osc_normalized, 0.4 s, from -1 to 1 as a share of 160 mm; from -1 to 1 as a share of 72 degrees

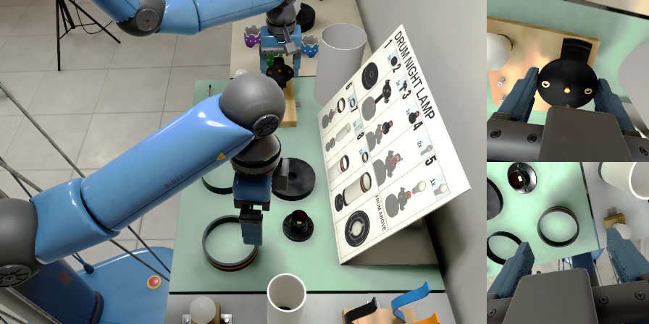R 461 12 1015, 0 0 -100, 0 -100 0, 94. L 464 508 889, 0 0 -100, 99 13 0, 71. Base. Camera 509 -318 1554, -12 61 -78, 99 13 -5

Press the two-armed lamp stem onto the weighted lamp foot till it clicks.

[0.000, 0.000, 0.000, 0.000, 0.000, 0.000, -1.00, 0.011, -0.071, 0.241, 0.001, -0.001, -0.035, -0.31, 0.000, 0.000, 0.000]
